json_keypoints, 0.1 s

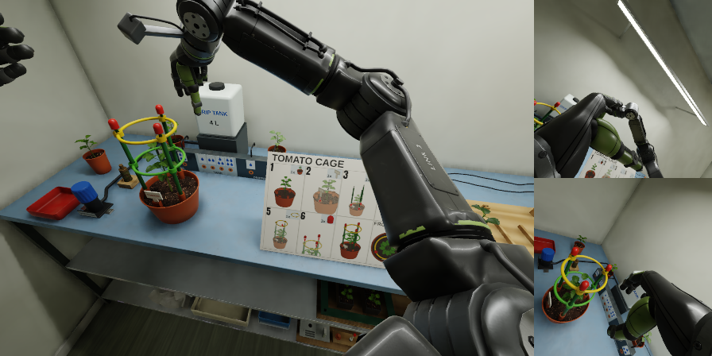R 620 -139 1237, 20 2 -98, 98 6 20, 70, tips 15 4 124, 24 89 125, 6 89 125, -10 40 66, -22 39 59. L 401 75 1380, -33 -94 7, -90 29 -34, 96, tips 15 12 123, 21 -106 124, 4 -106 125, -13 -107 122, -28 -104 102. Base. Head -30 40. Camera 98 -43 1421, 66 -38 -64, -50 -87 0
{"right": {"points": [596.1, -141.8, 1354.9, 575.7, -141.7, 1228.3, 663.7, -136.6, 1246.1], "thumb": [14.8, 4.2, 124.4], "index": [23.7, 89.0, 125.3], "middle": [5.8, 89.4, 125.4], "ring": [-10.0, 40.2, 66.0], "little": [-21.6, 39.4, 59.2]}, "left": {"points": [440.4, 188.2, 1371.0, 349.0, 91.7, 1360.1, 453.1, 58.5, 1399.2], "thumb": [15.0, 12.0, 123.1], "index": [21.1, -105.6, 124.2], "middle": [4.0, -106.2, 125.3], "ring": [-12.6, -106.9, 121.5], "little": [-28.1, -104.4, 102.2]}, "base": [0.0, 0.0, 0.000], "head": [-0.524, 0.696]}

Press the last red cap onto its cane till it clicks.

{"right": {"points": [573.6, -184.9, 1350.6, 559.5, -184.8, 1223.2, 646.5, -178.9, 1245.4], "thumb": [14.8, 4.3, 124.5], "index": [23.7, 89.2, 125.3], "middle": [5.7, 90.0, 125.4], "ring": [-10.1, 40.3, 65.7], "little": [-21.6, 39.8, 59.1]}, "left": {"points": [440.3, 188.2, 1371.2, 348.9, 91.8, 1360.4, 453.0, 58.6, 1399.4]}, "base": [-0.1, -0.1, 0.000]}
